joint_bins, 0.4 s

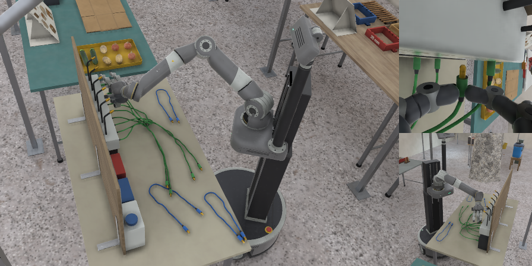R joints 26 57 58 90 92 -80 -36, 836 -17 1007, 65 -48 -59, 32 -53 78, 6, tips 0 -20 158, 30 95 176, 0 9 161, -30 96 176. Torso joints 741. Base. Camera 231 1498 2454, 5 -68 -73, -98 -17 9

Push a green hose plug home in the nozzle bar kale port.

125 129 127 124 129 126 127 0 128 128 128 128 128 128 128 128 128 128 128 128 128 128 128 128
